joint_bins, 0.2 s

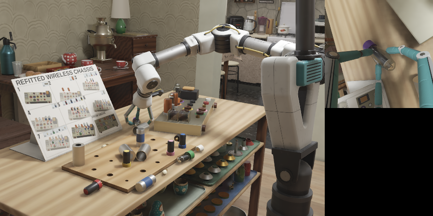R joints 108 7 -114 76 -112 78 119, 722 -11 27, 52 -31 -79, -54 60 -59, 36, tips 0 -22 198, 23 12 199, -22 12 199. Torso joints 250. Base. Camera -417 1094 548, 64 -71 -28, -74 -67 3

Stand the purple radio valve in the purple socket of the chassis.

128 128 128 128 128 128 128 31 128 128 128 128 128 128 129 128 128 128 128 128 128
